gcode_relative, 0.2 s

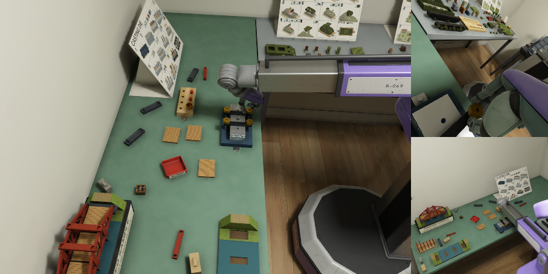R 636 -142 79, 0 0 -100, -92 -39 0, 20, tips 14 28 122, 24 63 123, 6 63 123, -8 29 64, -17 31 56. Base. Camera 758 807 975, 3 -66 -75, -100 -7 2

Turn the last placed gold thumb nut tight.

G91 G1 X0.1 Y-0.3 Z0.4 A0.0 B0.1 C5.3 S20.8
M100 (thumb) -0.1 -1.1 0.3
M100 (index) 0.3 1.1 0.2
M100 (ring) 0.1 0.0 -1.8
M100 (little) 0.9 0.0 1.0
